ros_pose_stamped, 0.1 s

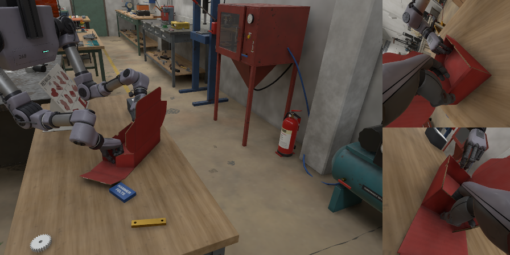R 554 -108 799, 13 11 -99, 9 99 13, 0, tips 15 39 124, 21 50 125, 5 53 125, -12 44 56, -25 30 70. L 555 129 871, 43 -6 -90, -5 99 -9, 44, tips 14 -17 124, 23 -75 126, 5 -77 126, -11 -41 66, -27 -37 59. Base. Camera 1231 -862 1447, -35 82 -45, 92 39 1
right_pose: {position: {x: 0.5545, y: -0.1083, z: 0.7992}, orientation: {x: 0.049, y: 0.995, z: 0.060, w: 0.062}}
right_gripper: {position: 0.0000}
right_thumb: {thumb_x: 0.0152, thumb_y: 0.0390, thumb_z: 0.1242}
right_index: {index_x: 0.0206, index_y: 0.0498, index_z: 0.1254}
right_middle: {middle_x: 0.0050, middle_y: 0.0529, middle_z: 0.1246}
right_ring: {ring_x: -0.0119, ring_y: 0.0437, ring_z: 0.0556}
right_little: {little_x: -0.0253, little_y: 0.0304, little_z: 0.0705}
left_pose: {position: {x: 0.5547, y: 0.1289, z: 0.8714}, orientation: {x: -0.036, y: 0.975, z: -0.037, w: 0.217}}
left_gripper: {position: 0.0439}
left_thumb: {thumb_x: 0.0143, thumb_y: -0.0175, thumb_z: 0.1244}
left_index: {index_x: 0.0230, index_y: -0.0754, index_z: 0.1256}
left_middle: {middle_x: 0.0050, middle_y: -0.0772, middle_z: 0.1255}
left_ring: {ring_x: -0.0114, ring_y: -0.0406, ring_z: 0.0658}
left_little: {little_x: -0.0270, little_y: -0.0373, little_z: 0.0587}
base: {forward: 0.0000, left: 0.0000, turn_left: 0.000}

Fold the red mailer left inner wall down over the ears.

right_pose: {position: {x: 0.5520, y: -0.1081, z: 0.7922}, orientation: {x: 0.049, y: 0.995, z: 0.060, w: 0.067}}
right_thumb: {thumb_x: 0.0201, thumb_y: 0.0707, thumb_z: 0.1088}
right_index: {index_x: 0.0196, index_y: 0.0331, index_z: 0.1175}
right_middle: {middle_x: 0.0050, middle_y: 0.0367, middle_z: 0.1147}
right_ring: {ring_x: -0.0117, ring_y: 0.0432, ring_z: 0.0560}
right_little: {little_x: -0.0254, little_y: 0.0304, little_z: 0.0706}
left_pose: {position: {x: 0.5608, y: 0.0993, z: 0.8844}, orientation: {x: -0.036, y: 0.990, z: -0.040, w: 0.127}}
left_gripper: {position: 0.0441}
left_thumb: {thumb_x: 0.0154, thumb_y: -0.0175, thumb_z: 0.1244}
left_index: {index_x: 0.0236, index_y: -0.0759, index_z: 0.1251}
left_middle: {middle_x: 0.0050, middle_y: -0.0767, middle_z: 0.1249}
left_ring: {ring_x: -0.0115, ring_y: -0.0402, ring_z: 0.0664}
left_little: {little_x: -0.0273, little_y: -0.0372, little_z: 0.0588}
